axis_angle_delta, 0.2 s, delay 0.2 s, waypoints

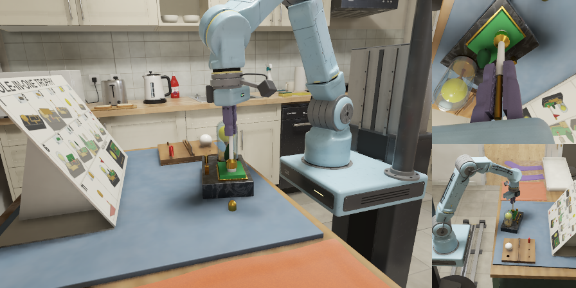R 488 224 151, -2 2 -100, 68 74 0, 8. Base. Camera 669 757 279, -26 -93 -27, -96 28 -4

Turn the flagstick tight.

position: 0.1 -0.1 0.1; rotation: -0.01 0.05 -1.00 30.8; gripper: 0.0
base: 0.0 0.0 0.0
